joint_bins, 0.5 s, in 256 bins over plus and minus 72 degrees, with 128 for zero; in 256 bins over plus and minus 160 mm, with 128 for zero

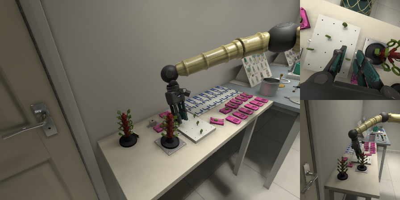R joints 94 18 71 73 -65 -86 -127, 801 3 79, -34 1 -94, 5 100 -1, 30. Torso joints 659. Camera 400 473 506, 72 -52 -46, -61 -79 -7

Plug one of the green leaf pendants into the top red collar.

126 127 126 127 127 130 127 69 128
